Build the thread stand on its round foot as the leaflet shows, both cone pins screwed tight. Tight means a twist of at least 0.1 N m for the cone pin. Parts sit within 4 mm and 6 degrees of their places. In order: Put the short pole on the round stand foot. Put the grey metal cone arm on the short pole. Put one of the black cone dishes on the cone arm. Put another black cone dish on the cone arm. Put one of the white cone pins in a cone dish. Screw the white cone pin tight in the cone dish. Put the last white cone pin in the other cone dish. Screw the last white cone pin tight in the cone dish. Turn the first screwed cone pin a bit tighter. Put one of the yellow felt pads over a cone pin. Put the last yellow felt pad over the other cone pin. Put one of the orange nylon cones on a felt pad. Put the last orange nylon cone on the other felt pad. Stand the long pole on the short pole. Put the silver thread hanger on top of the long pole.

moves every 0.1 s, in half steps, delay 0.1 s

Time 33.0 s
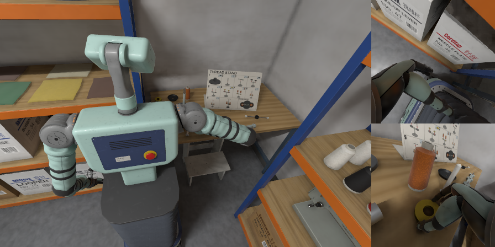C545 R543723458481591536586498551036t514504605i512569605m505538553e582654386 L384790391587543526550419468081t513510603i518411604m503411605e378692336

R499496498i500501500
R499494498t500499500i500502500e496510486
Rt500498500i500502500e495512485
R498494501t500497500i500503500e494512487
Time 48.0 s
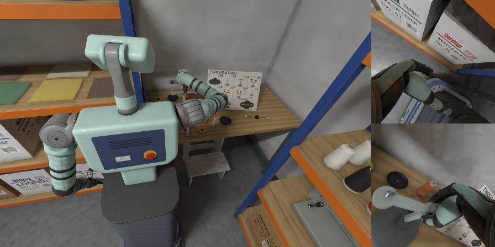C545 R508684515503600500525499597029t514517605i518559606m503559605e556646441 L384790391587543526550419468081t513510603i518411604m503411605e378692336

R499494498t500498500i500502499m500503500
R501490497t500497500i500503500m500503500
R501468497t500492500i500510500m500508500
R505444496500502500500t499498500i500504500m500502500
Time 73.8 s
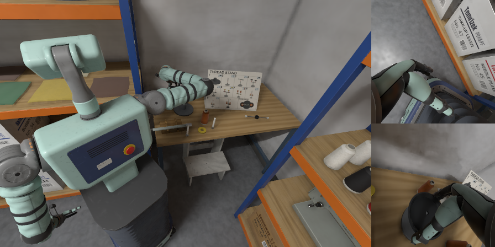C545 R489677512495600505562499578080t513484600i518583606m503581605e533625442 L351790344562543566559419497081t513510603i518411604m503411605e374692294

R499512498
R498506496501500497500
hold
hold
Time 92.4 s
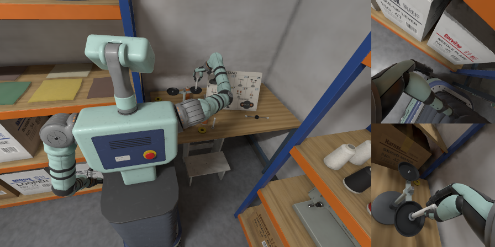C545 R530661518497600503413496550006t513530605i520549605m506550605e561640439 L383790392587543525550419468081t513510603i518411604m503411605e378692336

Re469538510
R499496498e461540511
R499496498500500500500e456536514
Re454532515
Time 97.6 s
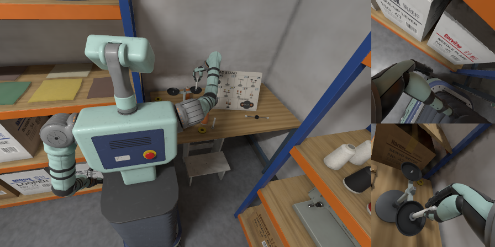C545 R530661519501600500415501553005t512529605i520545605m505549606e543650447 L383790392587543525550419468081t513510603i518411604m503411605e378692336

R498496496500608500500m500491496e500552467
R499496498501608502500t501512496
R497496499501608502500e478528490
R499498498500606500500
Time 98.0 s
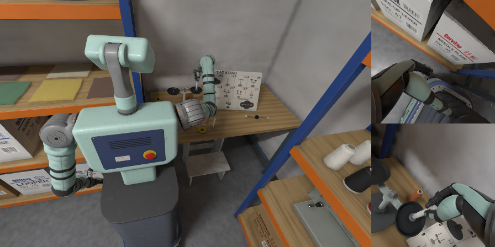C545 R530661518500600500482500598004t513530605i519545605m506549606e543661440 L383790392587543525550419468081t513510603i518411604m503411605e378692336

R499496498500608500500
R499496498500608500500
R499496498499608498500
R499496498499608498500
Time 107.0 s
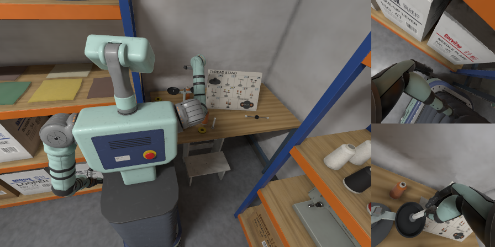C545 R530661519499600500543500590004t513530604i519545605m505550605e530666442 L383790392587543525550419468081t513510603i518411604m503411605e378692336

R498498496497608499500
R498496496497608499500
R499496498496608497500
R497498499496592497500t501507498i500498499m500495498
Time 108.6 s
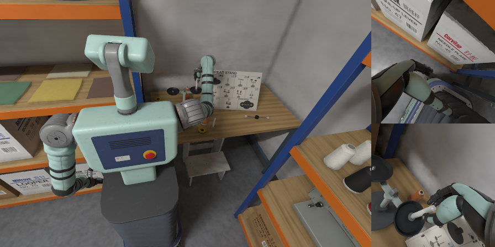C545 R530661519501600500457501590020t513523604i520556606m505556606e539662441 L383790392587543525550419468081t513510603i518411604m503411605e378692336

R499496498499388503500e501434539
R501494497501396502500
R499492498503436501500
hold
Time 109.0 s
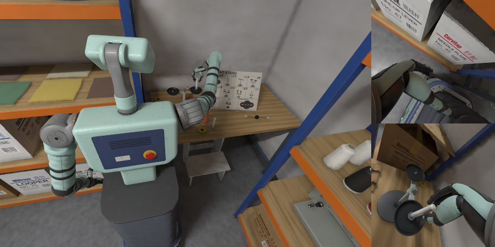C545 R530661519500600500406500534021t513523604i520556606m505556606e540649449 L383790392587543525550419468081t513510603i518411604m503411605e378692336

R500496496500498500500
Rt500503500i500496500m500496500
Rt500505500i500494500m500494500
Rt500505500i500494500
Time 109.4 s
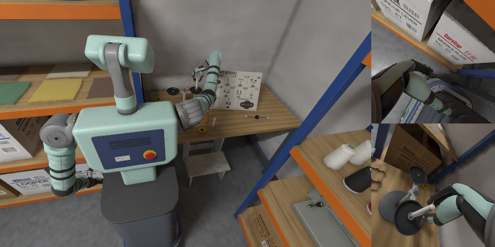C545 R530661518500600501405500531017t513524604i520554606m505554606e540647450 L383790392587543525550419468081t513510603i518411604m503411605e378692336

Rt500505500i500493500m500494500
Rt500504500i500493500m500494500
Rt500499500i500498500m500494500
R498496496500508500500i500499499m500494500
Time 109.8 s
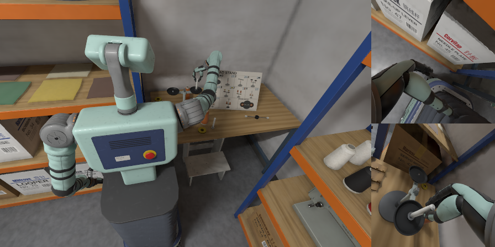C545 R530661519500600500405500531008t513527605i520548607m505547606e540647450 L383790392587543525550419468081t513510603i518411604m503411605e378692336

R499498498500546500500t501507498i499495498m500499498e501538482
R501498497500586500500t501512497i499493498m500498498
R500496496500604500500t502514496i499492498m500498497e502566462
R498496496500608500500
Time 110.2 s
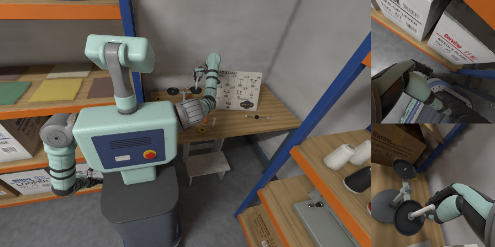C545 R530661519501600500428500569004t511529604i521547606m505544604e541654445 L383790392587543525550419468081t513510603i518411604m503411605e378692336

R499498498501608502500t504511497i498492497e485542478
R499498498501608502500
R497498499500608500500t505510497i497491497
R497498499499608498500
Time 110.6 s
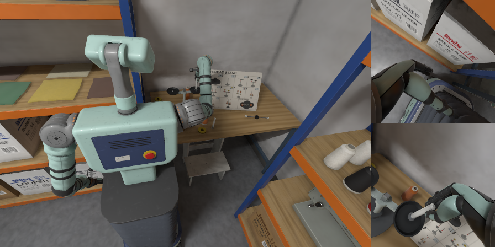C545 R530661518499600500502500600002t510530604i521547606m505543603e538664440 L383790392587543525550419468081t513510603i518411604m503411605e378692336

R499498498499608498500
R499498498499608498500
R497496499499608498500
R496496497499608498500
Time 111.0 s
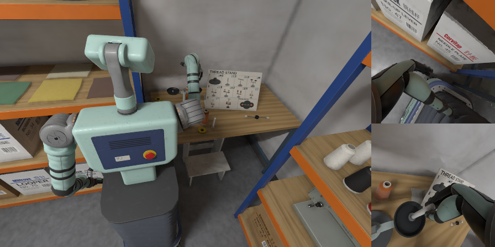C545 R530661519499600501575500566002t511530604i521547606m505543603e523664445 L383790392587543525550419468081t513510603i518411604m503411605e378692336

R498496496497608499500t506510497i497490496m500499500
R498498496497602499500
R496496497498562496500
R496496497
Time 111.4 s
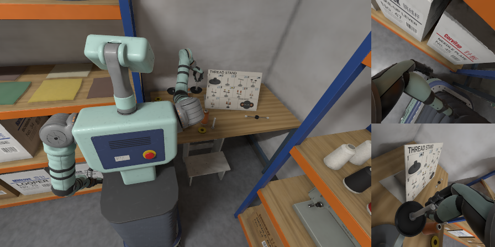C545 R530661519499600501600501495002t511530604i521547606m505543604e503652452 L383790392587543525550419468081t513510603i518411604m503411605e378692336

Rt506509497i497491497
Rt506507498i498492497m500501501
R501496497498492501500t504506499i498494498
R502496499498454501500t501502499i500498499m500501500
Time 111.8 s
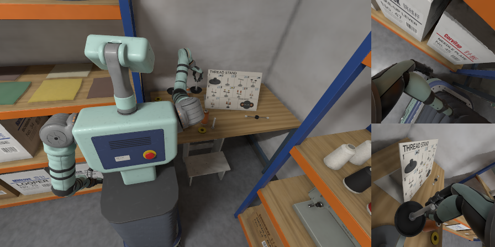C545 R530661518500600501600500493003t512529604i521548606m505543604e501650453 L383790392587543525550419468081t513510603i518411604m503411605e378692336

R502498499500414500500t499500500i500501500
R501498497500394500500t499499500
R501496497500390500500t499499500i500501500m500502500e589550468
R501498497500390500500t499498500i499502500m500503500
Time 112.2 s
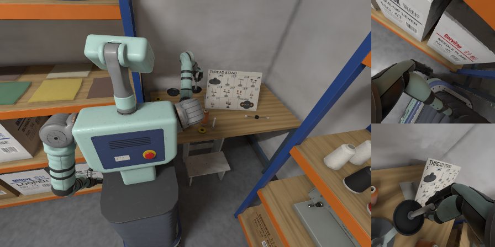C545 R530661519500600500584500554006t512528605i521550607m505544604e511661448 L383790392587543525550419468081t513510603i518411604m503411605e378692336

R501498497500390500500t500495499i500507499m500508500
R501496497499390503500t501494500i499508499m500510501e587506477
R499496498499390503500t501497500i499505499
R501496497501390502500m500505501
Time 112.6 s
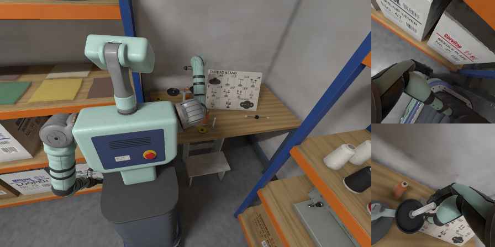C545 R530661519501600499517500598019t512523604i521556606m505553604e530666442 L383790392587543525550419468081t513510603i518411604m503411605e378692336

R503496496501390502500i500499500
R501494497499390503500e522462519
R500494500499390503500
R500496500501390502500
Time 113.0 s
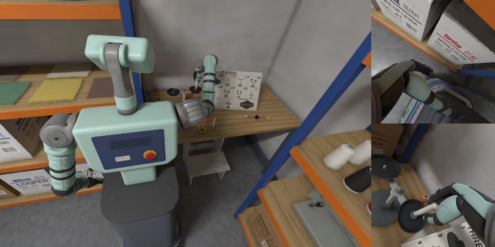C545 R530661518501600499438501579021t512523604i520556606m505556605e539660443 L383790392587543525550419468081t513510603i518411604m503411605e378692336

R501494497501400502500e494426540
R501494497501440502500
R498494496501480502500
hold
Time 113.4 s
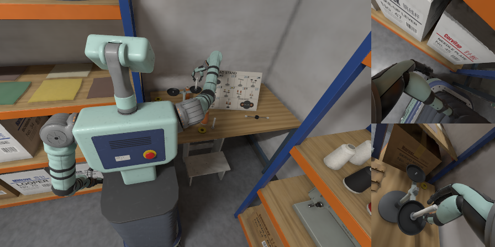C545 R530661519500600500405500531020t512523604i520556606m505556605e539647450 L383790392587543525550419468081t513510603i518411604m503411605e378692336

Rt500503500i500496500m500498500
Rt500505500i500494500m500495500
Rt500505500i500494500
Rt500505500i500493500m500495500
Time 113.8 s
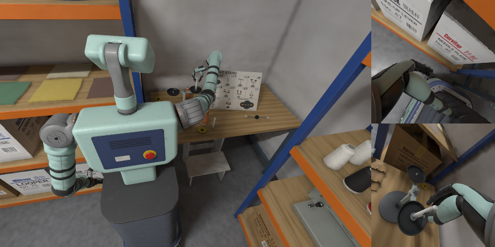C545 R530661518500600500405499531014t512526605i520552606m505553605e539647450 L383790392587543525550419468081t513510603i518411604m503411605e378692336

Rt500505500i500493500m500495500
Rt500505500i500493500m500497500
Rt501503499i499498499m500499499
Rt501506497i499498498m500497498
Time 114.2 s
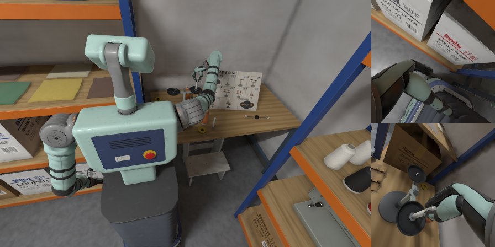C545 R530661519500600500405499531006t512529605i521545606m505550606e539647450 L383790392587543525550419468081t513510603i518411604m503411605e378692336

Rt501510496i498496497m500495497
Rt500507498i499498498m500496498
R499496498500508500500t500507498m499495498
R499496498499546498500
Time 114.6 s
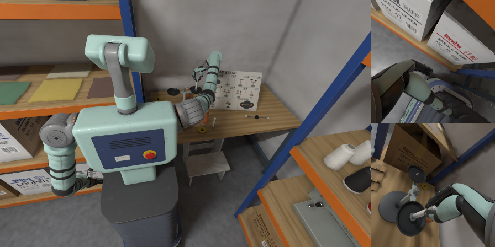C545 R530661519500600500405500532004t513530604i519544605m506550605e539647450 L383790392587543525550419468081t513510603i518411604m503411605e378692336

R501498497499586498500e504566465
R500496496500604500500
R500496496501608502500t501508497i500498499m500493497e491558467
R499496498503608501500t501509497i500497499
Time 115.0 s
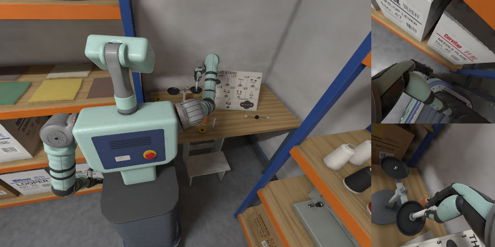C545 R530661518500600499444501583004t512530604i519544605m505551605e540658444 L383790392587543525550419468081t513510603i518411604m503411605e378692336

R499496498500608500500t501509497m500492497
R499496498500608500500e457518502
R499496498500608500500
R499496498500608500500
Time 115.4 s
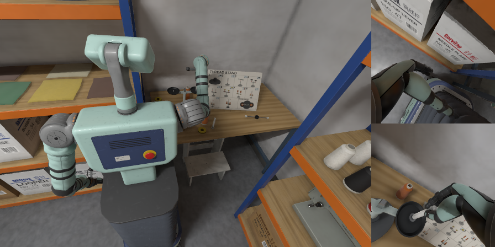C545 R530661519499600500523500597003t512531604i520543605m505550605e534665441 L383790392587543525550419468081t513510603i518411604m503411605e378692336

R501498497499608498500
R501496497499608498500
R499496498499608498500
R499496498497610499500t501510497i500499500
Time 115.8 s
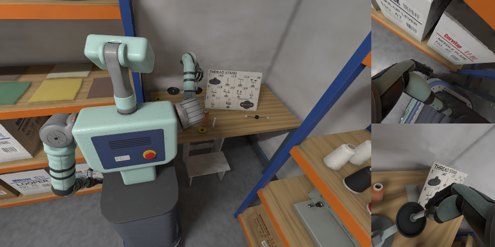C545 R530661519499600501587501549003t512530604i520543604m505550605e515663447 L383790392587543525550419468081t513510603i518411604m503411605e378692336

R498496496497594499500t501508498m500494498
R496498497498514496500t500503499i499500500m500498499
R499498498498432496500t500499500i500501500m500501500
R503498496499398498500t500499500m500501500
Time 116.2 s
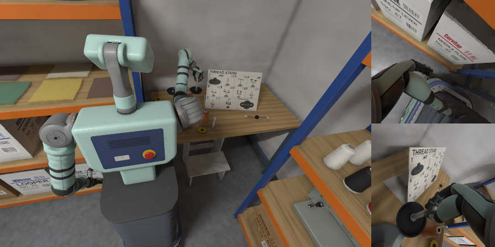C545 R530661519500600501599500516004t512530604i520543605m505551606e503654451 L383790392587543525549419468081t513510603i518411604m503411605e378692336

R503498496500390500500t500498500i500502500m500502500e585552469
R502498499498388501500t500498500i500503500m500502500
R500498500498388501500t500494500i500508500m500505500e592518475
R499498498498390501500i500510500m500504500
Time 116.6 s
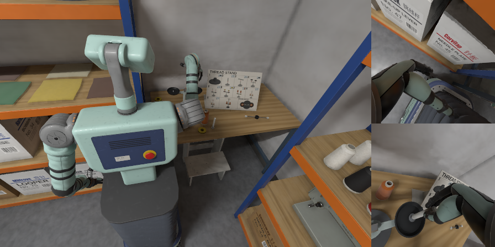C545 R530661519501600500556499583009t513527604i520546605m505553606e519665445 L383790392587543525550419468081t513510603i518411604m503411605e378692336

R501498497498390501500
R502496499499390503500
R504496498500390504500i500502500
R501496497499388503500
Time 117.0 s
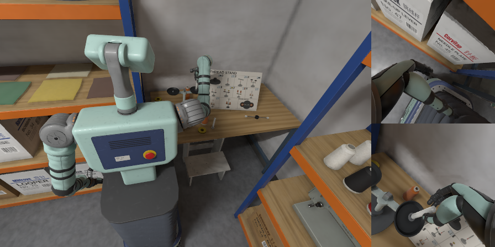C545 R530661519501600499476501597020t513523604i520555605m505556606e534664441 L383790392587543525550419468081t513510603i518411604m503411605e378692336

R501496497501390502500e513448529
R502494499502390504500
R499494498501398502500
R499494498501438502500
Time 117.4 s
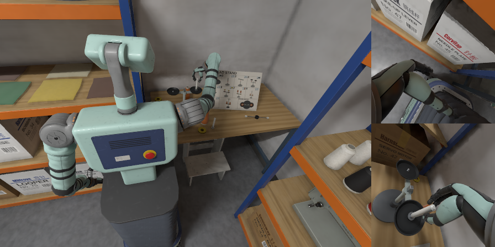C545 R530661519501600500412500548021t513523604i520556605m505556606e539653447 L383790392587543525550419468081t513510603i518411604m503411605e378692337

hold
R500494496500498500500
Rt500503500i500499500m500496499
Rt500505500i500497500m500494499
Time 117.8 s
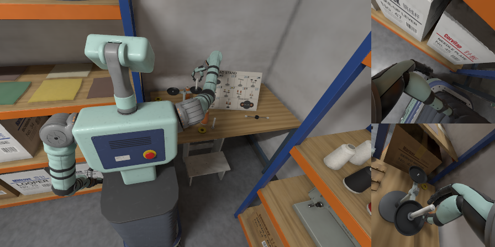C545 R530661519500600500405500531021t513523604i520556605m505556606e539647450 L383790392587543525550419468081t513510603i518411604m503411605e378692337

R499498498
Rt500504500i500496500m500495500
Rt500504500i500496500m500496500
Rt500504500m500496500
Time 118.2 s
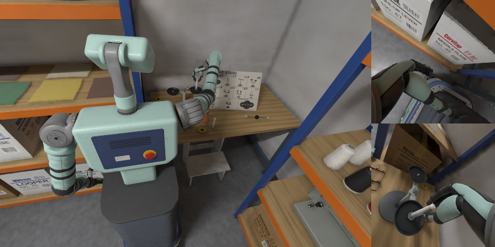C545 R530661519500600500405500531011t513527604i520552605m505550605e539647450 L383790392587543525550419468081t513510603i518411604m503411605e378692337

Rt500499500i500496500m500495500
Ri500501500
R499496498500508500500m500495500
R499496498500546500500t501507498i500499499m500500499e497540484
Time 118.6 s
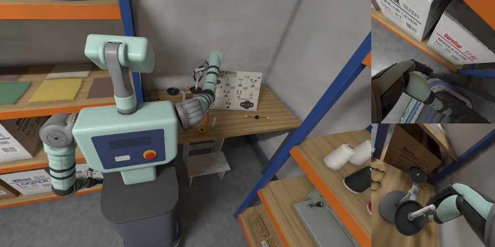C545 R530661519500600500405500532008t512526605i520550605m505545605e539647450 L383790392587543525550419468081t513510603i518411604m503411605e378692337

R501498497499586498500t501511497i499496499m500499498
R500498496500604500500t501509498e494570463
R498496496501608502500i499495499m500498499
R498498496501608502500t502507498e481544478
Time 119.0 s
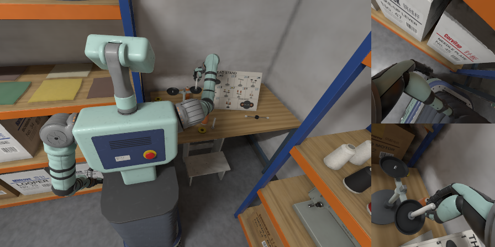C545 R530661519500600500444500583004t512531604i520550605m506545604e539658444 L383790392587543525550419468081t513510603i518411604m503411605e378692336

R497498499500608500500t503508498i499494498m499497499
R497498499500608500500t503509497i499494498
R499498498500608500500
R499498498499608498500i499493498
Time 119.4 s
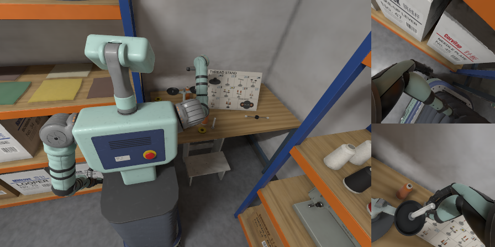C545 R530661519499600500523500597002t511531604i520550605m505543604e533666441 L383790392587543525550419468081t513510603i518411604m503411605e378692336

R499496498499608498500
R497496499499608498500
R496496497497608499500
R498496496497608499500t505508498i498492497
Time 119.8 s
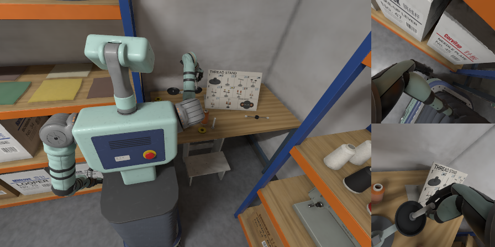C545 R530661519498600501587501549001t511532603i521550605m505542603e515663447 L383790392587543525550419468081t513510603i518411604m503411605e378692336

R498496496496602497500
R496496497498562496500
R496496497498520496500
R501496497t505508498m501501501
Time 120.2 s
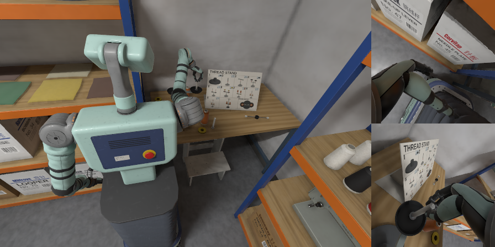C545 R530661519500600501600500492001t511531604i521549605m505542603e500650453 L383790392587543525550419468081t513510603i518411604m503411605e378692336

Rt505506498i498494498m501502501
hold
R499496498500496500500t504505498i498495498
R501496497500462500500t501502499i499497499m499500500e528534489
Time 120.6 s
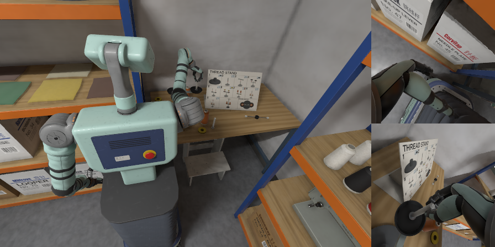C545 R530661519500600500600500492003t512531604i521550605m505543604e499649453 L383790392587543525550419468081t513510603i518411604m503411605e378692336

R504496498500420500500t499500500i501500500m500499500
R503498496500396500500t499499500i501501500m500501500
R501498497500390500500t499499500i500502500m500502500e589554468
R501498497500390500500t500498500i500502500m500503500
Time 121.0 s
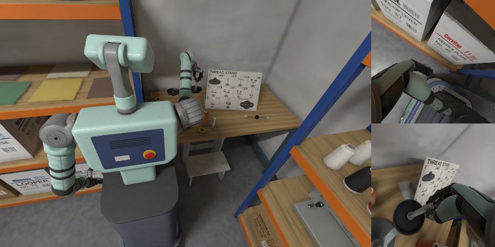C545 R530661519501600500586499550005t511529604i521551605m505543604e509660448 L383790392587543525550419468081t513510603i518411604m503411605e378692336

R501498497499390503500t501496500i500504500m500506500e594522474
R501498497499390503500t501494500i500506500m500510501
R501496497501390502500t501495500i499505500m500509501
R502494499501390502500i499502500m500506501
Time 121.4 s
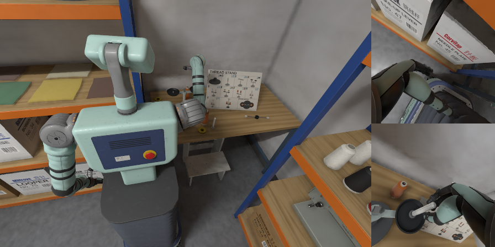C545 R530661519501600500521500598017t512525604i521556605m505551604e529666442 L383790392587543525550419468081t513510603i518411604m503411605e378692336

R502496499499390503500i499499500
R501496497499390503500m500502500
R501494497501390502500e513452527
R501494497501392502500
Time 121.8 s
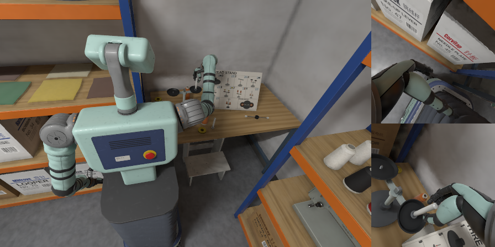C545 R530661518501600499442501581021t512523604i520556605m505556605e539661442 L383790392587543525550419468081t513510603i518411604m503411605e378692336

R499496498501396502500
R499494498501428502500
hold
R500496496500496500500
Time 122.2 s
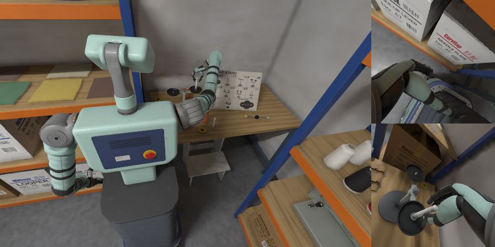C545 R530661519500600500405500531021t512523604i520556605m505556605e540647450 L383790392587543525550419468081t513510603i518411604m503411605e378692336

Rt501501500i500498500m500499500
Rt501504500i500495500m500496500
R499496498i500494500
Rt500504500i500494500m500495500
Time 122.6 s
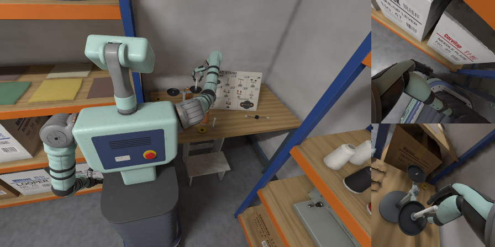C545 R530661518500600500405500531016t513525604i520553606m505554605e540647450 L383790392587543525550419468081t513510603i518411604m503411605e378692336

Rt500503500i500494500m500495500
Rt500503500i500494500m500495500
Rt500503500i500494500m500495500
Rt499500500i500497500m500499500
